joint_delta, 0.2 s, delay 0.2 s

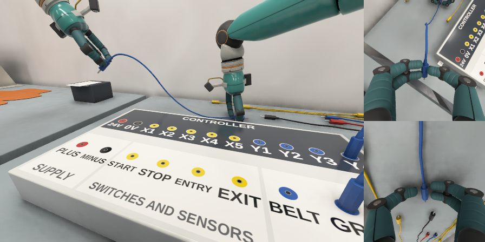R joints 105 34 -89 50 90 -84 46, 638 -171 801, -2 -20 -98, 99 -12 0, 22, tips 0 -21 130, 12 19 130, -12 19 131. L joints 109 67 -85 68 131 -68 30, 637 205 962, 10 -54 -84, -98 -21 1, 7, tips 0 13 130, 12 -11 131, -12 -11 131. Torso joints 418. Base. Head 0 23. Camera 193 0 985, 92 0 -39, 0 -100 0

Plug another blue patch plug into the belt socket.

R502495501496500497501484t500507500i500493501m500490500 L500500500500500500500493t500481487i500514491m500516490
